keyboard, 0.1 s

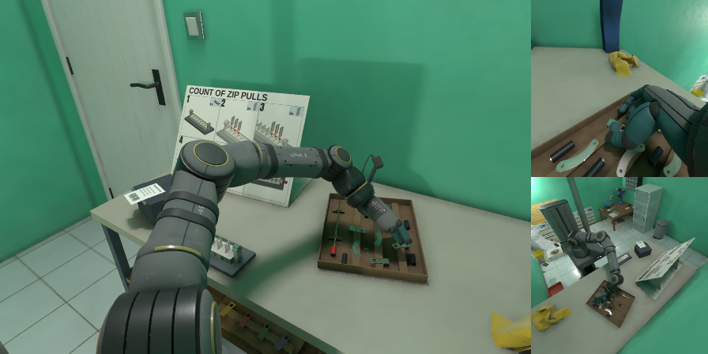R 270 473 567, 59 80 11, 19 0 -98, 12, tips 14 22 91, 14 56 92, 5 37 62. Base. Camera 507, -3 48 88, 100 5 0

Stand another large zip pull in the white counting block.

> f1 x1
